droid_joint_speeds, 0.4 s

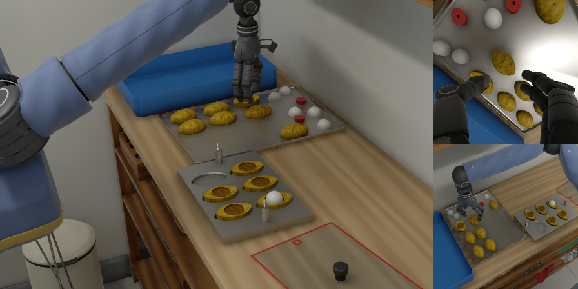R joints 116 7 -117 84 -69 28 -53, 830 75 84, 0 0 -100, -78 -62 0, 62, tips 0 -43 177, 15 41 178, -15 42 178. Torso joints 535. Base. Camera -161 -1623 958, 40 79 -47, 87 -48 -6

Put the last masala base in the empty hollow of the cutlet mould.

[-0.10, -0.30, -0.01, -0.43, -0.04, 0.10, 0.00, 0.59, 0.000, 0.000, 0.000, 0.000, 0.000, 0.000, 0.000, 0.000, 0.000, 0.000, 0.000, 0.000, 0.000]
